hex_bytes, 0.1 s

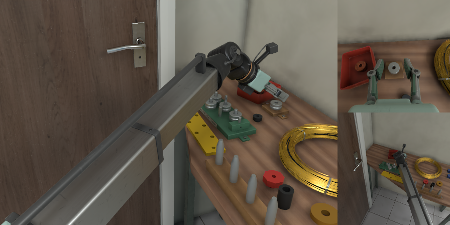R 320 453 910, 76 58 29, 35 0 -94, 52. Base. Camera 519, 0 50 87, 100 0 0

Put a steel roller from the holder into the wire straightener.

7B6800831800800800765800800800
